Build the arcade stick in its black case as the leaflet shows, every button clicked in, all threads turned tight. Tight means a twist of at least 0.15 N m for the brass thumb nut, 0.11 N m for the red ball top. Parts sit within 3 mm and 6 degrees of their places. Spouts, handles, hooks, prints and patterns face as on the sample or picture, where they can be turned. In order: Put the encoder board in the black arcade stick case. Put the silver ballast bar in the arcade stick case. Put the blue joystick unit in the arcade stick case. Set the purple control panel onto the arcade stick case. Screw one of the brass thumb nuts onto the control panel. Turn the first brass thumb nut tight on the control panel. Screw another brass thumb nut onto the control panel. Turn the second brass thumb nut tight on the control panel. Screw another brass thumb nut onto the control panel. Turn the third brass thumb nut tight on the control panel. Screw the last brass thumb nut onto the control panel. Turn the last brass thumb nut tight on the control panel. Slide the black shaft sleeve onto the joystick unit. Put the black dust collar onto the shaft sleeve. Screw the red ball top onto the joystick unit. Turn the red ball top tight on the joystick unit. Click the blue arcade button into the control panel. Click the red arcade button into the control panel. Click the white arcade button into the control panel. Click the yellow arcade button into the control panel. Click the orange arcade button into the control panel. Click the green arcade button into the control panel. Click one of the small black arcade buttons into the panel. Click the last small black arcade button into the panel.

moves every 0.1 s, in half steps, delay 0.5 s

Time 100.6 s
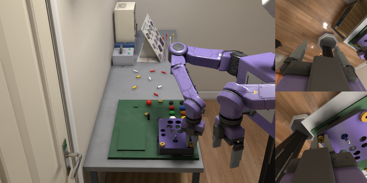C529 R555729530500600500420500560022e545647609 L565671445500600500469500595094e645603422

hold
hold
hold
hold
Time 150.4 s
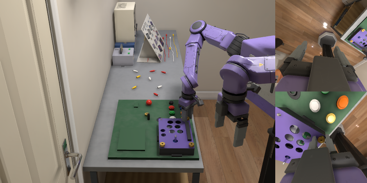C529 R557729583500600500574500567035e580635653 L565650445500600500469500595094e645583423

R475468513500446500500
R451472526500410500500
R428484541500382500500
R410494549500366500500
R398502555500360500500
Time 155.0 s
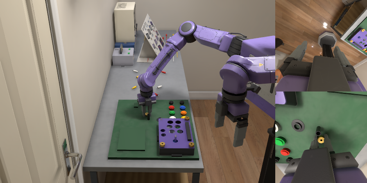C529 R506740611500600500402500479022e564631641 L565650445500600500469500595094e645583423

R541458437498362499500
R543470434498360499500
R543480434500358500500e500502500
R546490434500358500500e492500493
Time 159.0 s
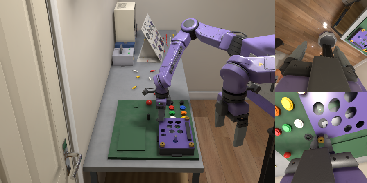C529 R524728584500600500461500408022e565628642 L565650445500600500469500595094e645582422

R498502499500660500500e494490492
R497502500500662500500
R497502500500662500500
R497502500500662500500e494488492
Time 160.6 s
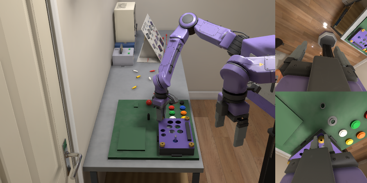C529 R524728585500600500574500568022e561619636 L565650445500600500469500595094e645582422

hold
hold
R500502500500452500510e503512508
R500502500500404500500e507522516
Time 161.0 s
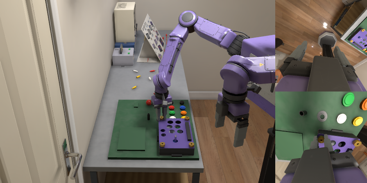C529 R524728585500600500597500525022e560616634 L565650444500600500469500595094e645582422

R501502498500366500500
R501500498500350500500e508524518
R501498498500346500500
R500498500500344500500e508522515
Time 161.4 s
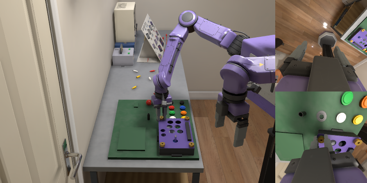C529 R524728585500600500596500529032e561616634 L565650444500600500469500595094e645582422

R498498499500344500500
R500500500500344500500e508522515
R500500500500344500500
R500500500500342500500
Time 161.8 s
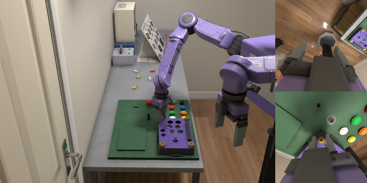C529 R524728585500600500548500588032e562620637 L565650445500600500469500595094e645582422

R500500500500342500500e506518511
R500500500500342500500
R500500500500344500500
R500500500500344500500
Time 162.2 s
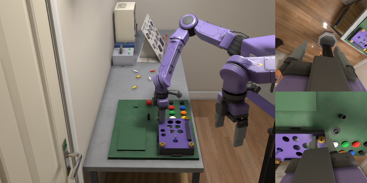C529 R524728584500600500465500593032e563623639 L565650445500600500469500595094e645582422

R500500500500344500500e506512508
R500500500500344500500
R500500500500344500500
R500500500500344500500
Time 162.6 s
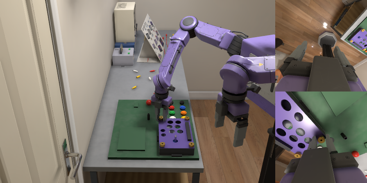C529 R524728584500600500405500533032e564625641 L565650445500600500469500595094e645582422

R500500500500344500500e506512508
R500500500500344500500
R500500500500342500500
R500500500500350500500
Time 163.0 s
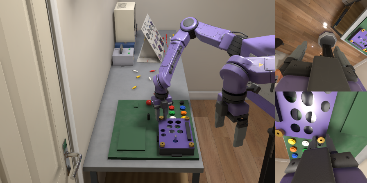C529 R524728584500600500414500449032e564627641 L565650445500600500469500595094e645582422

R500500500500390500500
hold
hold
hold
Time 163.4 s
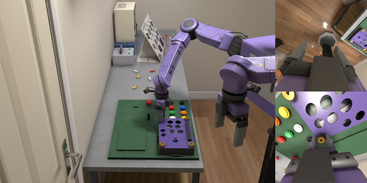C529 R524728584500600500483500401032e565628642 L565650445500600500469500595094e645582422

hold
hold
R500500500500548500468e502504501
R500500500500598500500
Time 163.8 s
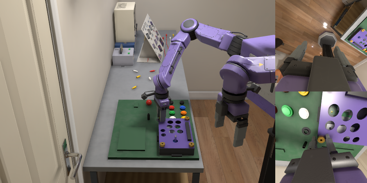C529 R524728584500600500530500405032e565629642 L565650445500600500469500595094e645582422

R500500500500636500500
R500500500500650500500
R500500500500656500500e497492497
R500500500500658500500
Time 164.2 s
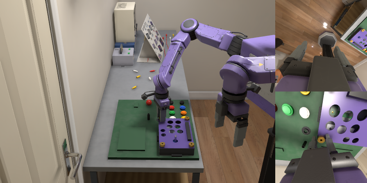C529 R524728584500600500526500403022e565629642 L565650445500600500469500595094e645583422

R500500500500658500500
R500500500500658500500e497490495
R500500500500658500500
R500500500500658500500e497490495
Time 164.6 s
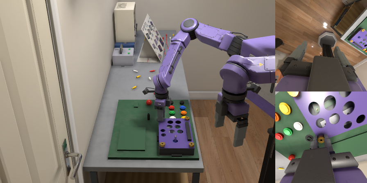C529 R524728585500600500451500413022e565628642 L565650445500600500469500595094e645583423

R498500499500658500500e495490493
R498500499500658500500
R498500499500658500500e495490493
R498500499502658501500
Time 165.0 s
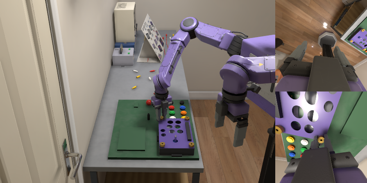C529 R524729585500600500402500483022e564626641 L565650445500600500469500595094e645583422

R498500499502658501500e495488493
R498500499500658500500
R498500499500658500500
R498500499500658500500e494482489
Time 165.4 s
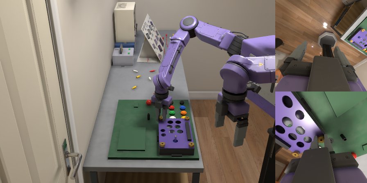C529 R524729585500600500424501564022e563624640 L565650445500600500469500595094e645583423

R497500500500658500500
R497500500500658500500e492480485
R499500502500658500500
R499500502500650500500e492478482
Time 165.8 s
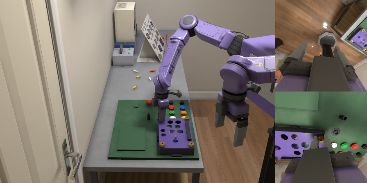C529 R524729584500600500511500599022e563622638 L565650445500600500469500595094e645582422

R499500502500610500500
hold
R499500502500526500500
hold
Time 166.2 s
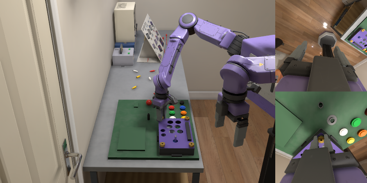C529 R524729584500600499577500564022e561619636 L565650445500600500469500595094e645582422

hold
hold
hold
R499500502500450500510e503510508
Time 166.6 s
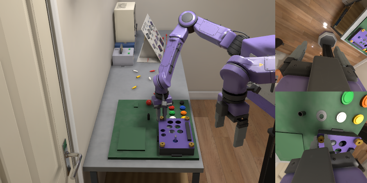C529 R524729584500600500598500521022e560616634 L565650444500600500469500595094e645582422

R499500502500402500500e507518514
R500500500500364500500
R502500501500350500500e510524519
R501500498500346500500
R500500500500344500500e510526519
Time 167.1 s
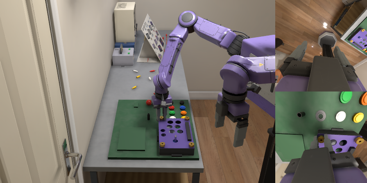C529 R524729584500600500598500521022e560617634 L565650444500600500469500595094e645582422

R500500500500344500500
R500500500500344500500
R500500500502344501500e506516511
R500500500502344501500
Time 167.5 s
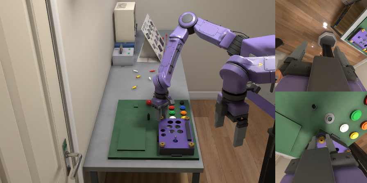C529 R524729584500600499560500580032e562620637 L565650445500600500469500595094e645582422

R500500500500342500500
R502500501500342500500e505514507
R500500500500344500500
R500500500500344500500e506516508
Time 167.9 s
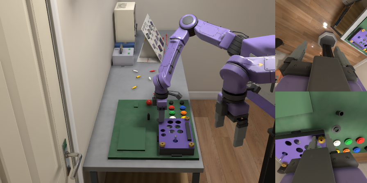C529 R524729584500600500479501598032e563623639 L565650445500600500469500595094e645582422

R500500500500344500500
R500500500500344500500
R500498500500344500500e505512507
R500498500500342500500
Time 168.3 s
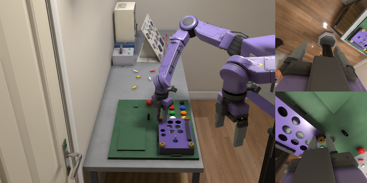C529 R524729584500600500411500546032e564625640 L565650445500600500469500595094e645582422

R500500500500342500500
R500500500500344500500
R500500500500344500500e506512508
R500500500500352500500
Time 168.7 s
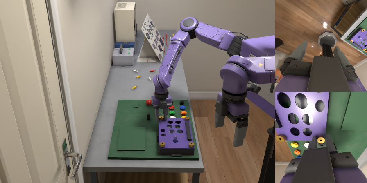C529 R524729584500600500412500453032e564627641 L565650445500600500469500595094e645583423

R500500500500392500500
R500500500500438500500
hold
hold
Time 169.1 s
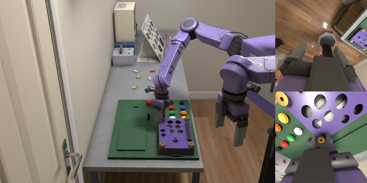C529 R524729584500600500469500405032e565628642 L565650445500600500469500595094e645582422

hold
hold
hold
R500500500499548502468
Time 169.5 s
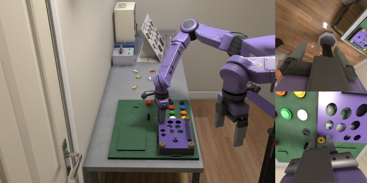C529 R524729584500600500525500403032e565629642 L565650445500600500469500595094e645582422

R500500500499596502500
R500500500500634500500e498494499
R500500500500650500500
R501500498500654500500
R501500498500656500500
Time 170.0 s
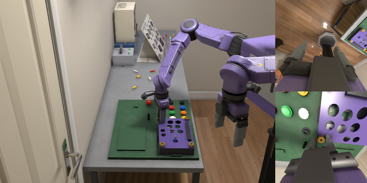C529 R524729584500600500526500403027e565629642 L565650445500600500469500595094e645582422

R501500498500656500500e498492499
R501500498500658500500
R501500498500658500500
R501500498500658500500e495490493
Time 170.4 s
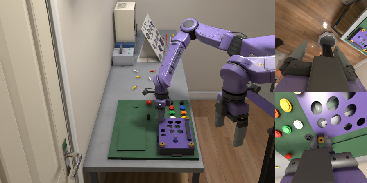C529 R524729585500600500457500410022e565628642 L565650445500600500469500595094e645582422

R500500497500656500500
R498500499500656500500
R498500499500656500500e495488493
R498500499500658500500
